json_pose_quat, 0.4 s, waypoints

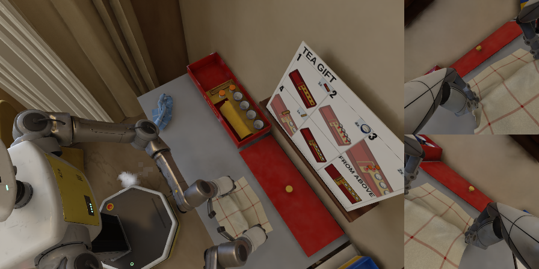R 579 -381 51, 0 0 -100, 100 1 0, 0, tips 17 43 135, 23 53 135, 6 54 135, -12 52 132. L 575 -185 51, -1 0 -100, -100 -1 1, 0, tips 17 -43 134, 25 -53 135, 7 -54 135, -11 -55 132. Base. Camera 448 -347 1169, 14 37 -92, 88 -48 -6
{"right": {"position": [0.579, -0.381, 0.051], "rotation": [0.001, -0.704, -0.710, 0.000], "gripper": 0.000, "thumb": [0.017, 0.043, 0.135], "index": [0.023, 0.053, 0.135], "middle": [0.006, 0.054, 0.135], "ring": [-0.012, 0.052, 0.132]}, "left": {"position": [0.575, -0.185, 0.051], "rotation": [0.003, 0.710, -0.704, -0.002], "gripper": 0.000, "thumb": [0.017, -0.043, 0.134], "index": [0.025, -0.053, 0.135], "middle": [0.007, -0.054, 0.135], "ring": [-0.011, -0.055, 0.132]}, "base": [0.000, 0.000, 0.000]}

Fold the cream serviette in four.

{"right": {"thumb": [0.020, 0.066, 0.125], "index": [0.021, 0.039, 0.129], "middle": [0.006, 0.049, 0.132]}, "left": {"position": [0.542, -0.180, 0.049], "rotation": [0.001, 0.711, -0.704, -0.003], "thumb": [0.018, -0.047, 0.133], "index": [0.026, -0.056, 0.135], "middle": [0.007, -0.054, 0.134]}}
